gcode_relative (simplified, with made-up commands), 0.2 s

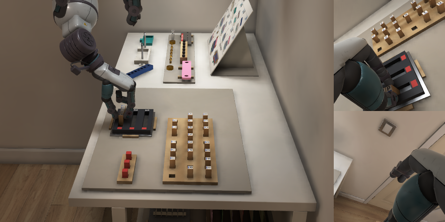R 669 -182 522, 0 0 -100, 100 0 0, 119, tips 21 -14 152, 30 130 154, 6 130 155. L 551 294 58, 0 2 -100, -97 -24 -1, 3, tips 21 -42 153, 24 -74 155, 9 -55 80. Camera 984 -1036 768, -19 87 -45, 98 21 -1

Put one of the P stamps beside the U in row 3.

T2 G91 G1 X0.0 Y0.0 Z0.0 A0.0 B0.0 C0.0 S6.2
T2 M100 (thumb) -0.2 2.8 0.2
T2 M100 (index) -1.0 -3.6 0.2
